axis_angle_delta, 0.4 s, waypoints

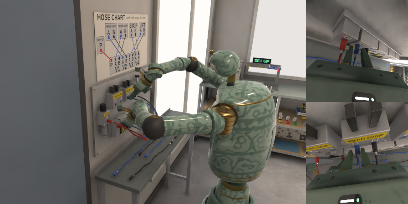R 599 92 345, 64 3 -77, 4 -100 -1, 24. L 603 161 209, 65 -39 -65, -1 -86 50, 24. Base. Camera -47 1267 773, 38 -87 -32, -91 -41 3

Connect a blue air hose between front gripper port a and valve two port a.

right position: -1.9 -1.8 2.7; rotation: 0.13 0.16 -0.98 2.5
left position: -4.7 8.2 10.8; rotation: 0.34 0.10 0.93 2.8
base: 0.0 0.0 0.0
